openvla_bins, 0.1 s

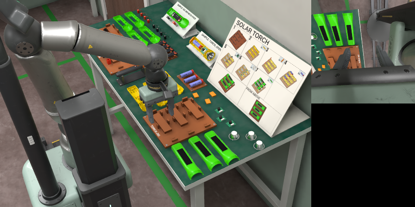R 18 37 1395, 10 76 64, -89 35 -28, 60. Camera 1206, -9 -75 -66

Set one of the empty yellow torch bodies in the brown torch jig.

124 122 146 128 128 128 140
